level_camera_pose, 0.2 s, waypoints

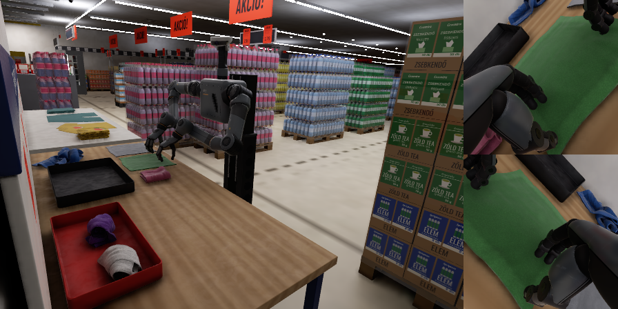R -465 495 1667, 0 100 1, -66 1 -75, 45, tips 17 16 124, 26 78 125, 6 78 124, -15 78 121. L -359 496 1510, 1 100 0, 95 -1 32, 45, tips 17 -16 124, 26 -77 125, 6 -78 125, -15 -78 121. Base. Camera 537, 1 29 96, 100 -4 0
R384624667500600501434501425045t500500500i500500500m500500500r500500500 L410624627501600500595499532045t500500500i500500500m500500500r500500500 B500500500

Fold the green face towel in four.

R385627668500600501434501425046i500501500 L412628628501600500595500532046r500499500
